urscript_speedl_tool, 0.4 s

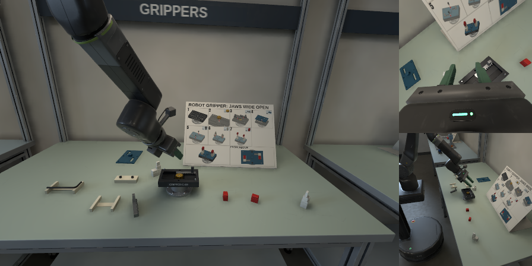R -82 270 580, 31 69 66, 83 14 -54, 47. Base. Camera 396, 1 32 95, 100 -4 0

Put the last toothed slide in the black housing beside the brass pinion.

speedl(in_tool([-0.140, -0.059, -0.084, -0.50, -0.03, 0.49]), a=5)
rq_move(129)
set_base([0.000, 0.000, 0.000])
